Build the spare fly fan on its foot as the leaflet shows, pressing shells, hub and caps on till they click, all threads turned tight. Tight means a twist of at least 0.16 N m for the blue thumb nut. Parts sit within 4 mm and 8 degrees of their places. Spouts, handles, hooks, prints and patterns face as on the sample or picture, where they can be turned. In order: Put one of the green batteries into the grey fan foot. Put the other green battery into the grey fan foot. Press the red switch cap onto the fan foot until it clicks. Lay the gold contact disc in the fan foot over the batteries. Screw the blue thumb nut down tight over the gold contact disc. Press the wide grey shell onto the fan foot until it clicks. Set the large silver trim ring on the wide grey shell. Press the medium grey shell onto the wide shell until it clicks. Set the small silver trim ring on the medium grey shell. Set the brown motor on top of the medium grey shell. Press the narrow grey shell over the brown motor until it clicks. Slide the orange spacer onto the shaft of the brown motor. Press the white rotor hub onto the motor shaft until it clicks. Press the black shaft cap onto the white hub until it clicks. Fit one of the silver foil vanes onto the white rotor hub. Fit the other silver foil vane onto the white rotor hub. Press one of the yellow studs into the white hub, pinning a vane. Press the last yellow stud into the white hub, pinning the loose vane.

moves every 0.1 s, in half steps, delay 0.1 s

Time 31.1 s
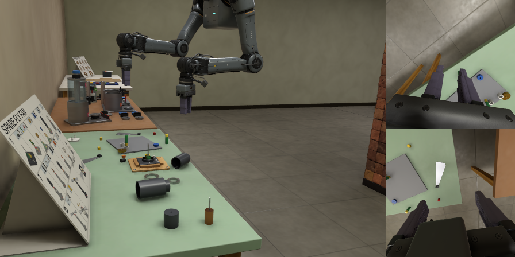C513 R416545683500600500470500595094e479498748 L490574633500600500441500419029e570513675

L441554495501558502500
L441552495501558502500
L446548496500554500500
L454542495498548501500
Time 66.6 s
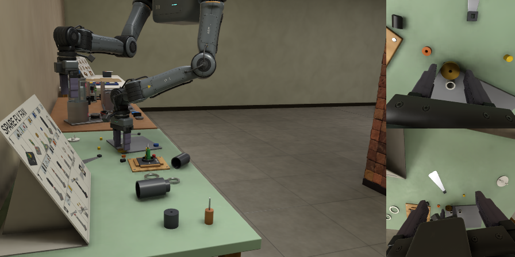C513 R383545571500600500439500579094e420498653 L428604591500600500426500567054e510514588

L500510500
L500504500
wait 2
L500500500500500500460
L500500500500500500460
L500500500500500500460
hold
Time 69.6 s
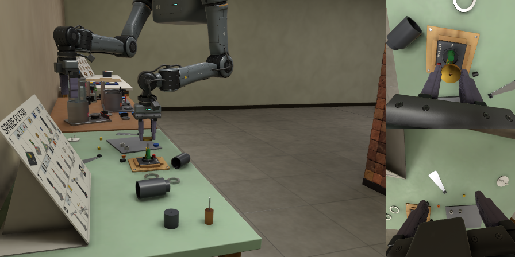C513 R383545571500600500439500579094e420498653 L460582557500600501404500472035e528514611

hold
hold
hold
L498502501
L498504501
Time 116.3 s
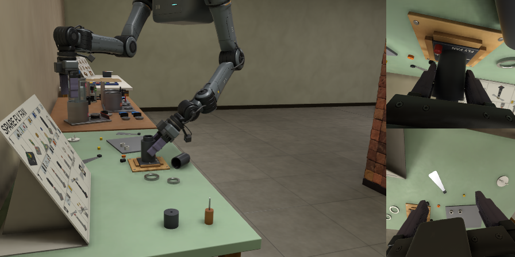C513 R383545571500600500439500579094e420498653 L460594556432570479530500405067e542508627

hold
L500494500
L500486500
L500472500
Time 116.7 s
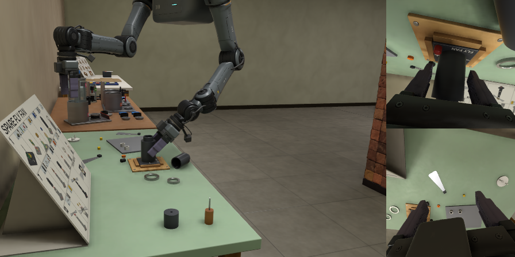C513 R383545571500600500439500579094e420498653 L460593556433571479530499405068e543508627

L500460500e504494518
L500452500
L500446500
L501444497502498499500
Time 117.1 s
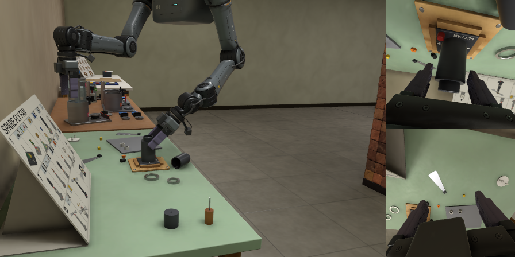C513 R383545571500600500439500579094e420498653 L460584556433571479530499405068e545506631

L500446494504498499500
L501458478508496493500
L506472458514492485500
L510488431519486476500
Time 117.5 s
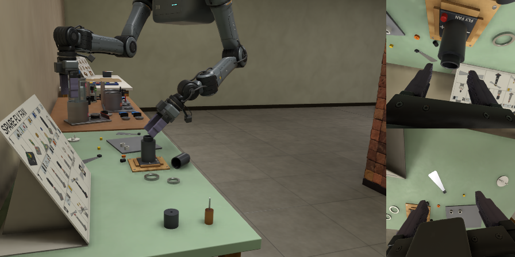C513 R383545571500600500439500579094e420498653 L460575554435573480532502405068e546506630

L512504413525480468500e454536404
L514518406527474463500e432536390
L516530407527472461500
L518550424526470459500
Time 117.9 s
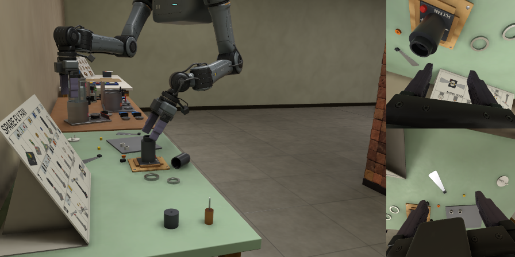C513 R383545571500600500439500579094e420498653 L463576534460591487549509414068e533514605

L514566444523470458500
L510578469518474462500
L510576486513478466500
L511558494508482474500
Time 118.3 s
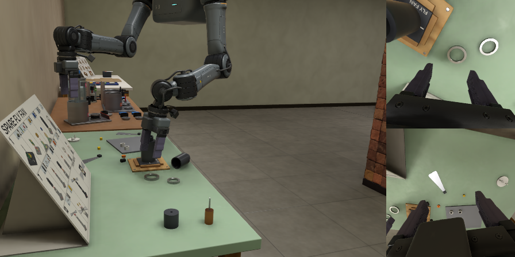C513 R383545571500600500439500579094e420498653 L466591523490599497569505427068e523514588

L506534498505490485500
L504516501502496493500
hold
hold
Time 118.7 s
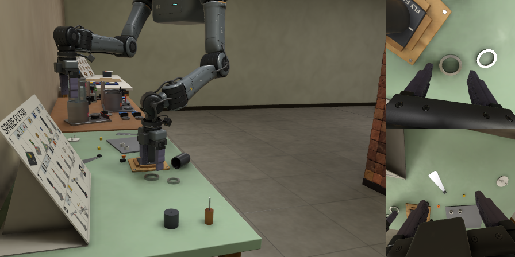C513 R383545571500600500439500579094e420498653 L467597523500600500574500432068e522513584

hold
L498506501
L498514501
L499524498
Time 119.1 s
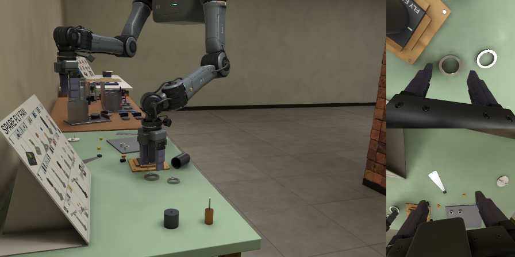C513 R383545571500600500439500579094e420498653 L467598523500600500574500432068e522513583

L499534498
L500534500
L498528501
L498518501
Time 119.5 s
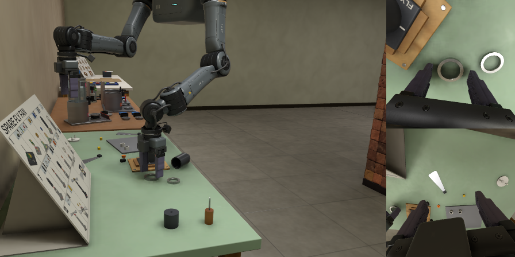C513 R383545571500600500439500579094e420498653 L467605523500600500574500432068e521512580

L500508500
hold
hold
L500500500
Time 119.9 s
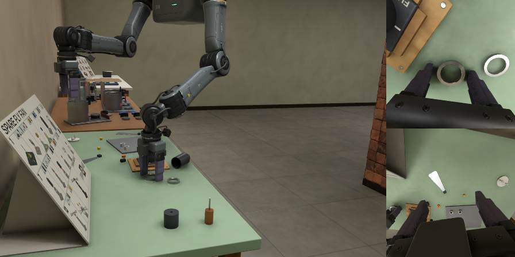C513 R383545571500600500439500579094e420498653 L467607523500600500574500432068e521512580

hold
L500500500500500500460
L500500500500500500460
L500500500500500500460
hold
L500500500500500500460
L500500500500500500460
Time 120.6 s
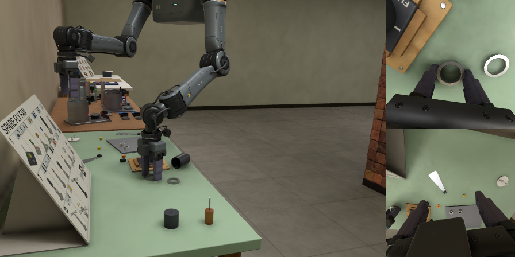C513 R383545571500600500439500579094e420498653 L467607523500600500574500432050e521512580

L500500500500500500490
L500494500500500500490
L500486500500500500490
L500472500500496500500
L499456503501492502500
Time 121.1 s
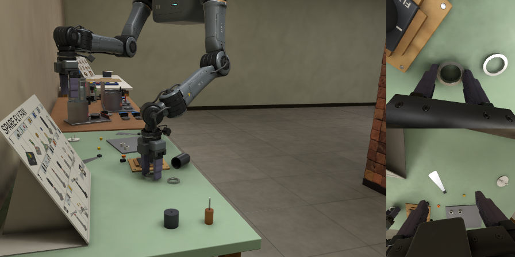C513 R383545571500600500439500579094e420498653 L467605523500600500574500433050e522513582

L496438508501486502500
L498424511500480500500
L496416518501472497500
L495418529501466497500
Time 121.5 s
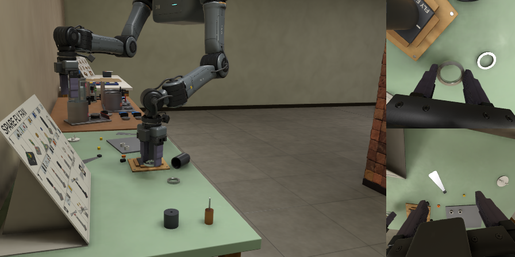C513 R383545571500600500439500579094e420498653 L467590524499600500582500443050e519515593

L489430548500466500500
L487448566500464500500
L484472582502464499500
L478488590502466499500
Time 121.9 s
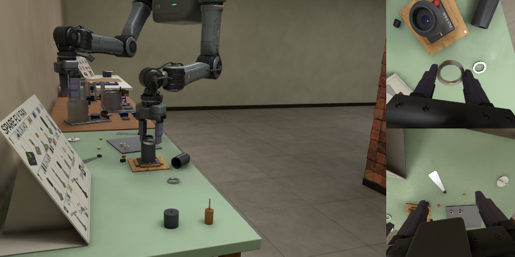C513 R383545571500600500439500579094e420498653 L464576536500600500594500467050e518515608

L479496586500468500500
L483500572500474500500
L490500550500482500500
L492500530500488500500
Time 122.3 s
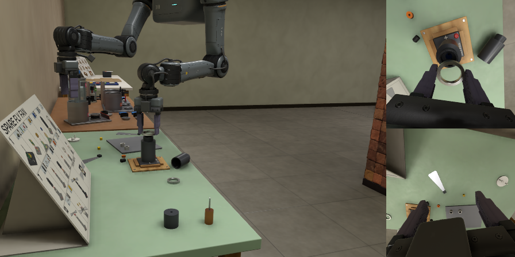C513 R383545571500600500439500579094e420498653 L461575553500600500599500488050e526514614

L496500514
hold
L500500500
hold
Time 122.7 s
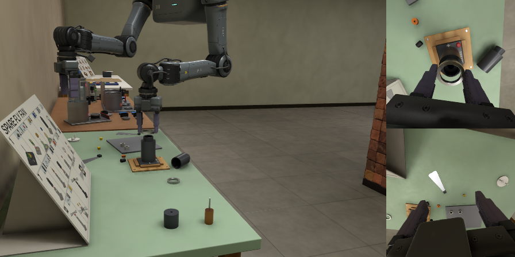C513 R383545571500600500439500579094e420498653 L460575556500600500600500491050e527514615

hold
L500504500
L501506497
L501510497
L502514499
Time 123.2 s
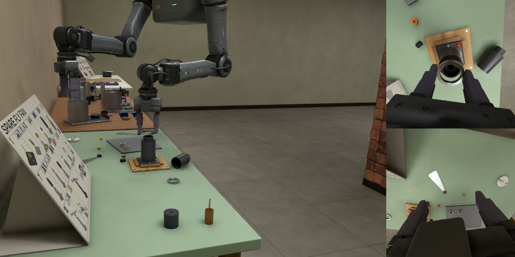C513 R383545571500600500439500579094e420498653 L460576556500600500600500491050e527514614

L500516500
L500518500
L500520500
L500520500
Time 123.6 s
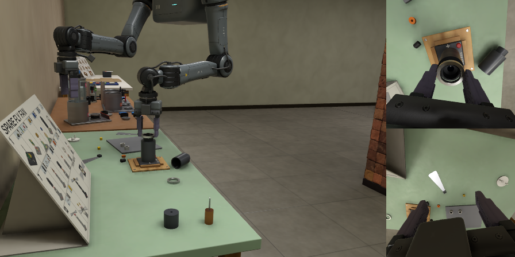C513 R383545571500600500439500579094e420498653 L460580556500600500600500491050e528514612

L500514500
L500510500
hold
hold
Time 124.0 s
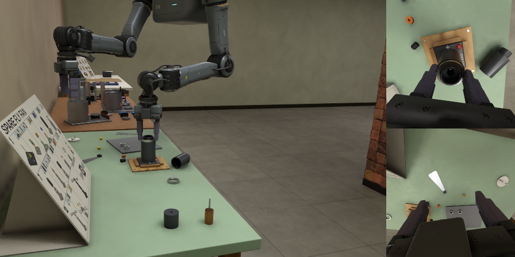C513 R383545571500600500439500579094e420498653 L460582556500600500600500491050e529514611

L500502500500500500511
hold
hold
hold
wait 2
